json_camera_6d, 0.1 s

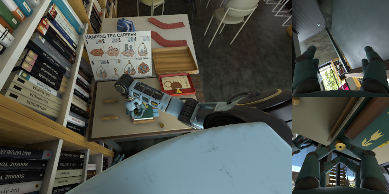R -43 95 696, 22 69 69, 76 -57 32, 18, tips 18 -17 130, 19 17 131, -19 5 127, -19 -5 127. L -137 427 770, 52 -14 84, -30 -95 2, 112, tips 19 66 131, 19 -66 131, -19 -66 131, -19 66 131. Base. Head -27 60. Camera 1529, 0 -50 -87
{"right": {"position": [-0.043, 0.095, 0.696], "rotation": [-0.608, -0.454, 0.651, 0.762, -0.565, 0.317], "gripper": 0.018, "thumb": [0.018, -0.017, 0.130], "index": [0.019, 0.017, 0.131], "middle": [-0.019, 0.005, 0.127], "ring": [-0.019, -0.005, 0.127]}, "left": {"position": [-0.137, 0.427, 0.770], "rotation": [-0.801, 0.259, 0.540, -0.296, -0.955, 0.019], "gripper": 0.112, "thumb": [0.019, 0.066, 0.131], "index": [0.019, -0.066, 0.131], "middle": [-0.019, -0.066, 0.131], "ring": [-0.019, 0.066, 0.131]}, "base": [0.000, 0.000, 0.000], "head": [-0.475, 1.051]}

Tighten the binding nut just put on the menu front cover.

{"right": {"position": [-0.045, 0.096, 0.694], "rotation": [-0.536, -0.504, 0.678, 0.822, -0.496, 0.280], "gripper": 0.004, "thumb": [0.018, 0.009, 0.117], "index": [0.017, -0.024, 0.104], "middle": [-0.019, -0.021, 0.108], "ring": [-0.019, 0.020, 0.108]}, "left": {"position": [-0.137, 0.427, 0.770], "rotation": [-0.801, 0.258, 0.540, -0.296, -0.955, 0.018], "gripper": 0.112, "thumb": [0.019, 0.066, 0.131], "index": [0.019, -0.066, 0.131], "middle": [-0.019, -0.066, 0.131], "ring": [-0.019, 0.066, 0.131]}, "base": [0.000, 0.000, 0.000], "head": [-0.474, 1.049]}
